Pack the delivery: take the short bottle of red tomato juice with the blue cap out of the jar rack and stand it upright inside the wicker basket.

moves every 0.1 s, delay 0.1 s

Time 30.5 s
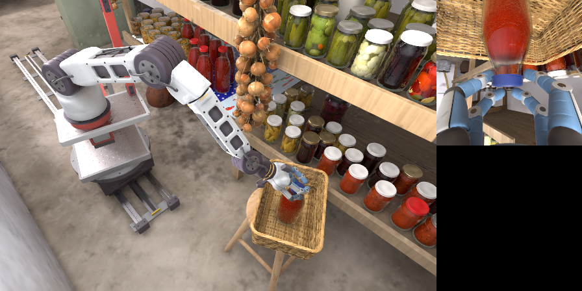C548 R572695378581559501499500600053t519465646i518534646m482514646r482481646e461591405

Rt500489500i500513500m500524500r500481500
R499500500t500491500i500512500m500520500r500484500
R493495500t500491501i500512500m500516500r500487500
R487489500500500501500t500490501i500512500m500513500r500488500
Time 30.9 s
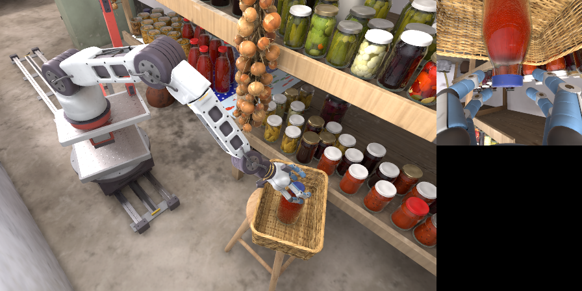C548 R571695378581559501499500600082t519450646i518548646m482541647r482459646e461590405

R479481500500500502500t500489500i500512500m500512500r500488500
R475475500t500490500i500511500m500511500r500489500
R471468500500500502500t500494500i500506500m500508500r500492500
R470464500500500503500t500499500i500502500
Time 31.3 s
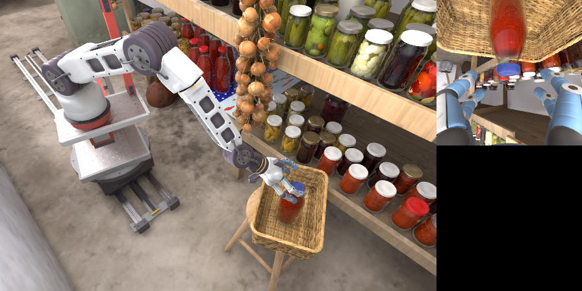C548 R562687378580560501499500600109t519437647i518562647m482555647r482445647e457581405

R472460500500500503500t500502500i500499500
R475460500500499503500t500503500i500498500
R482467500500499503500t500502500i500497500
R488476500t500502500i500497500
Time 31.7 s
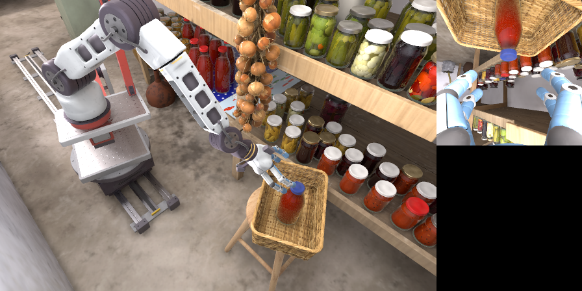C548 R551671378578563501499500600107t519439647i518562647m482558647r482442647e447564407

R494488500t500503500i500497500
hold
hold
Ri500499500
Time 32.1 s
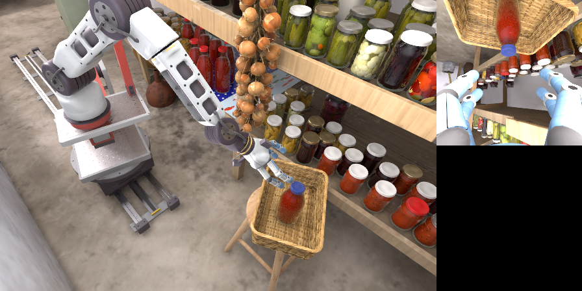C548 R549667378577564501498500600101t519442647i518559647m482558647r482442647e443558408

hold
hold
hold
hold
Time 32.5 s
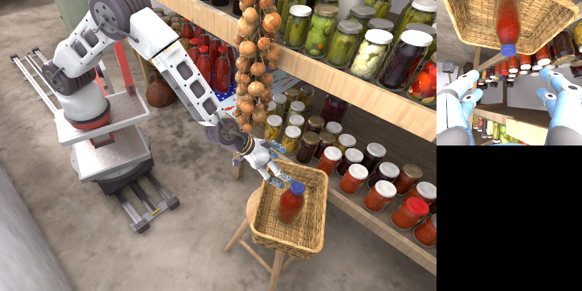C548 R549667378577564501498500600100t519442647i518558647m482558647r482442647e443559408

hold
hold
